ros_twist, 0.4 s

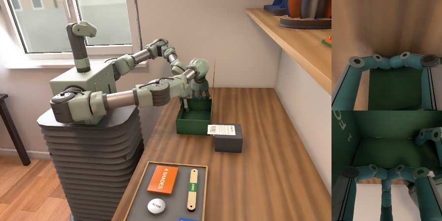R 534 257 83, 0 46 -89, -87 43 22, 0, tips 0 -6 131, 3 4 132, -6 3 132. L 467 258 9, 17 0 -99, 85 51 15, 7, tips 0 14 130, 1 2 131, -17 -9 132. Base. Camera 596 -934 622, -19 87 -46, 98 18 -7

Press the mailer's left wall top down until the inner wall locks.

right_twist: {linear: {x: 0.000, y: 0.000, z: 0.000}, angular: {x: 0.00, y: 0.00, z: 0.00}}
right_gripper: {position: 0.017}
right_thumb: {thumb_x: 0.000, thumb_y: 0.000, thumb_z: 0.000}
right_index: {index_x: 0.000, index_y: 0.000, index_z: 0.000}
right_middle: {middle_x: 0.000, middle_y: 0.000, middle_z: 0.000}
left_twist: {linear: {x: 0.000, y: 0.000, z: 0.000}, angular: {x: 0.00, y: 0.00, z: 0.00}}
left_gripper: {position: 0.008}
left_thumb: {thumb_x: 0.000, thumb_y: 0.007, thumb_z: 0.004}
left_index: {index_x: 0.007, index_y: -0.005, index_z: 0.007}
left_middle: {middle_x: -0.007, middle_y: -0.004, middle_z: 0.005}
cmd_vel: {linear: {x: 0.000, y: 0.000}, angular: {z: 0.000}}
